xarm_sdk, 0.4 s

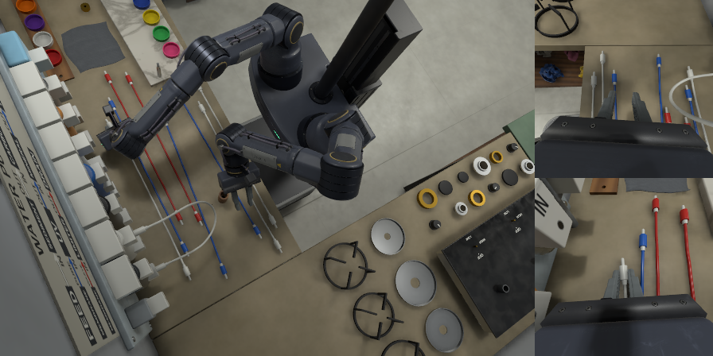R 660 -185 876, 9 -64 -76, -99 -14 0, 14. L 422 237 970, 8 64 -76, 99 -12 0, 30. Base. Camera 663 385 2087, -29 -16 -94, -86 48 18
right.set_servo_cartesian([660.1, -185.4, 875.6, -180.0, -40.2, -81.8])
right.set_gripper_position(108)
left.set_servo_cartesian([421.6, 236.6, 970.3, 179.8, -40.3, 83.1])
left.set_gripper_position(229)
base.move(0.0, 0.0, 0.0)

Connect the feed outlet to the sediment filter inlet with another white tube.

right.set_servo_cartesian([660.0, -210.5, 893.4, -180.2, -40.2, -83.3])
right.set_gripper_position(0)
left.set_servo_cartesian([439.0, 209.2, 964.6, 179.8, -40.3, 83.1])
